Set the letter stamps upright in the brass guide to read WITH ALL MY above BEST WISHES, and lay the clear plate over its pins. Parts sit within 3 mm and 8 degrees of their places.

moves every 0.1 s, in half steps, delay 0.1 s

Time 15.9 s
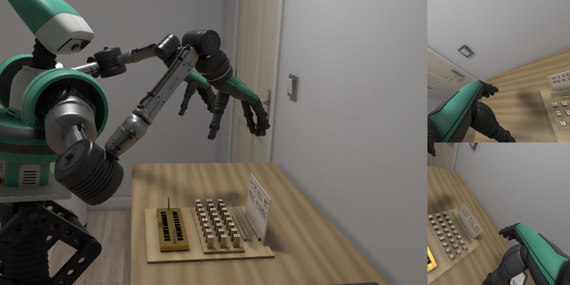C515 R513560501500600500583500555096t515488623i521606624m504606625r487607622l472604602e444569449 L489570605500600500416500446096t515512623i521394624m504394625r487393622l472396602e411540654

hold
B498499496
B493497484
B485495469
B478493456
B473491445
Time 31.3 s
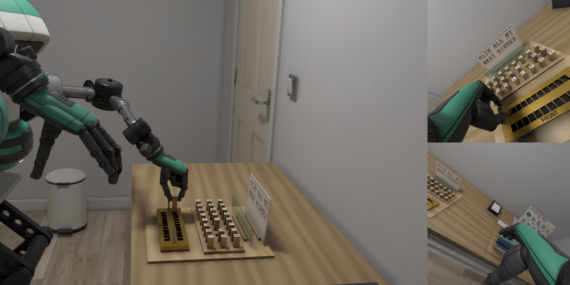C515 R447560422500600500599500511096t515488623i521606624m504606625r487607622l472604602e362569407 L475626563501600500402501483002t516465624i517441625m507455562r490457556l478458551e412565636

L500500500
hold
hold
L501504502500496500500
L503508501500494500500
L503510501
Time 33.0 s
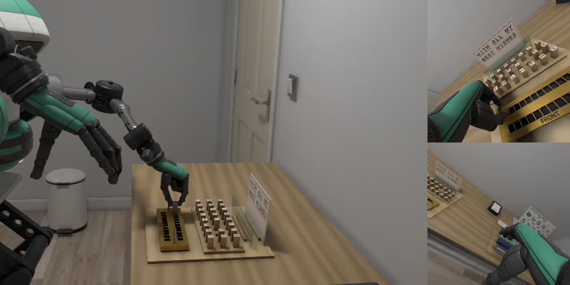C515 R447560423500600500599500511096t515488623i521606624m504606625r487607622l472604602e362569407 L476630563501600500402501480003t516466624i516441625m507455562r490457556l478458551e412567635

L498504501t500501500i500498500
Lt500502500i500498500
L500498500i500498500
L501488502t500502500m500500501
L502480499i499499500m500500502r500501502l500500503
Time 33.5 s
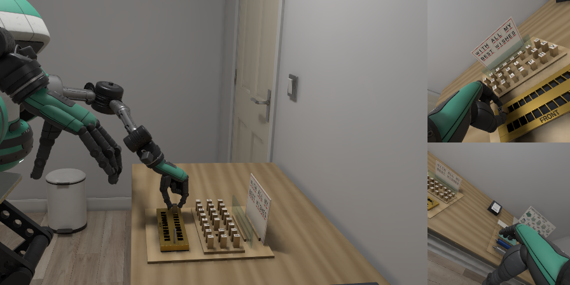C515 R447560423500600500599500511096t515488623i521606624m504606625r487607622l472604602e362569407 L476631564501600500402501480007t515468624i516438625m507455562r490457556l478458551e412567635

L512470487i499499500m500501507r500502506l501502505e511482490
L526464472t500501500m500501505r500502504l501503506
L545476454500502500500m500501507r500502506l500501503
L561492438500504500500m500500505r500501505l500500502
L566498430m500500505l500500502
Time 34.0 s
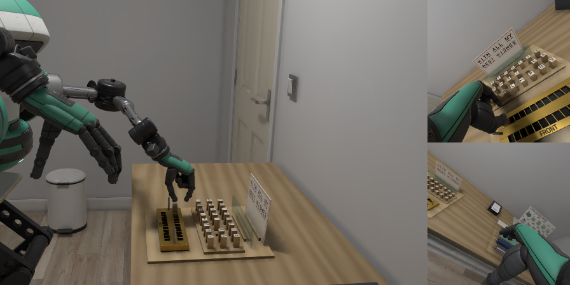C515 R447560423500600500599500511096t515488623i521606624m504606625r487607622l472604602e362569407 L483624556501600500402501481008t515470624i515436625m507457570r490460562l478460557e419565626

L566500430498502501500r500500502e539500418
L554514443498504501500r500500501
L537528461r500500501l501500501
L519534481
L506530494l501501501
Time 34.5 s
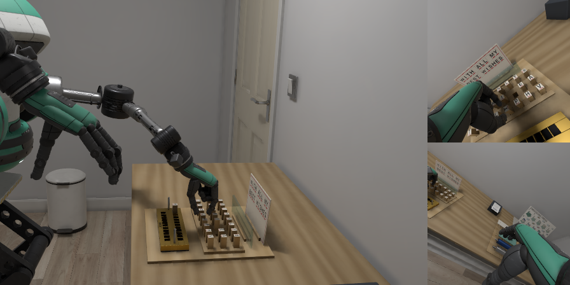C515 R447560422500600500599500511096t515488623i521606624m504606625r487607622l472604602e362569407 L497628541499600499401499483008t515470624i515436625m507457574r490460566l479460559e425567609

L500522500
L499512503
hold
L500502500
hold
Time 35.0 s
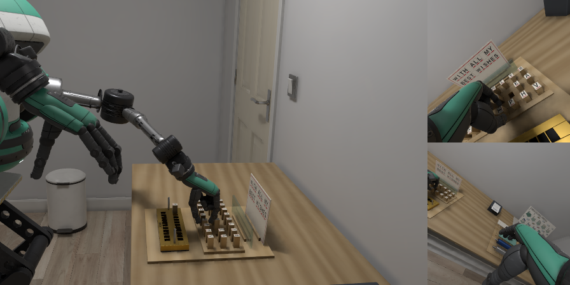C515 R447560423500600500599500511096t515488623i521606624m504606625r487607622l472604602e362569407 L497632541500600499401500483008t515470624i515436625m507457574r490460566l479461560e425569609

hold
Lt500498500i500503500
Lt500496500i500505500
Lt500496500
Li500503499
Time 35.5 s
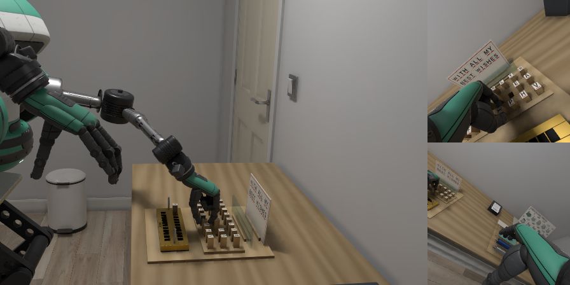C515 R447560423500600500599500511096t515488623i521606624m504606625r487607622l472604602e362569407 L497633541500600499401500483004t515467624i515440626m507456574r490460566l479461560e425569609

Lt500494498i501507497m500500498r500500498l500499498
Lt501489496i502511496m500500497r500500497l500500497
L500498500m500500497r500500497l501500497
L500492500t501490497m500500497r500500497l501500497
L498484501500502500500m500500497r500500497
